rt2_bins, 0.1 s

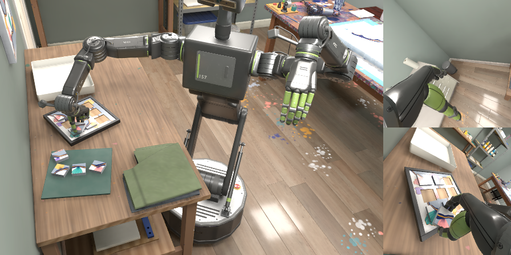R 364 -525 870, 1 -1 -100, -97 -23 -1, 48, tips 15 15 124, 24 78 126, 6 78 125, -10 43 57, -22 42 51. L 498 297 1295, 0 0 -100, -100 0 0, 96, tips 15 12 123, 21 -106 124, 4 -106 125, -13 -107 122, -28 -104 102. Base. Camera 1339 241 1871, -74 -19 -65, -30 95 6

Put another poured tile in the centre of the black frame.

0 116 121 128 128 128 106 167 128 128 128 128 128 128 128 129 128 128 128 128 128 127 129 128 128 128 128 128 128 0 128 128 128 128 128 128 128 128 128 128 128 128 128 128 128 128 128 128
